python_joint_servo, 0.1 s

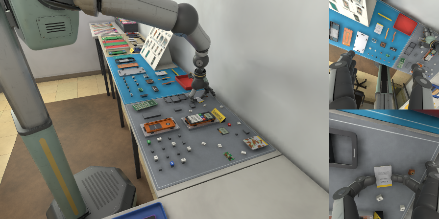R joints 74 31 -107 58 -57 -2 125, 628 -294 2, 8 0 -100, 99 -10 8, 30, tips 0 -26 128, 23 94 136, 0 22 131, -23 96 134. L joints 130 4 -125 74 -72 47 -115, 595 52 429, 0 0 -100, 0 -100 0, 126, tips 0 76 145, 23 -74 147, 0 -74 147, -23 -74 147. Torso joints 882. Base. Camera -113 -866 557, 54 63 -56, 76 -65 0
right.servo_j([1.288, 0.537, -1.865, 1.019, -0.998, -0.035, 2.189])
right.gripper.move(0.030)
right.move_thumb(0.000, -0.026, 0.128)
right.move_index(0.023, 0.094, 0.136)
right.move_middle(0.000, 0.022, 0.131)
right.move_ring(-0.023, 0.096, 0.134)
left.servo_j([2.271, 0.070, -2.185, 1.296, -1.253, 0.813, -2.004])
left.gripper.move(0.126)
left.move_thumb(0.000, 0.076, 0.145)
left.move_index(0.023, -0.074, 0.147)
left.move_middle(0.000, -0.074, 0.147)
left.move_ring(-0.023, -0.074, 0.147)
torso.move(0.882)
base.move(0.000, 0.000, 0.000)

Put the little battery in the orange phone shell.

right.servo_j([1.288, 0.537, -1.866, 1.018, -0.996, -0.034, 2.189])
right.gripper.move(0.015)
right.move_thumb(0.000, -0.024, 0.128)
right.move_index(0.023, 0.092, 0.137)
right.move_middle(0.000, 0.018, 0.129)
right.move_ring(-0.023, 0.092, 0.137)
left.servo_j([2.271, 0.069, -2.185, 1.295, -1.253, 0.814, -2.005])
